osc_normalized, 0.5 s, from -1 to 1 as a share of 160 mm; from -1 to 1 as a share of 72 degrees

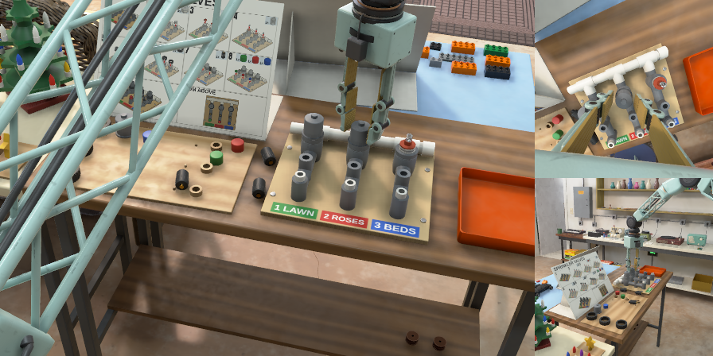R 748 -620 913, 0 0 -100, -82 -57 0, 52. Base. Camera -273 -190 1662, 75 -18 -63, -21 -98 3

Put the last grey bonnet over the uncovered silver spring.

[0.072, 0.155, 0.284, -0.001, -0.002, -0.016, 0.40, 0.000, 0.000, 0.000]
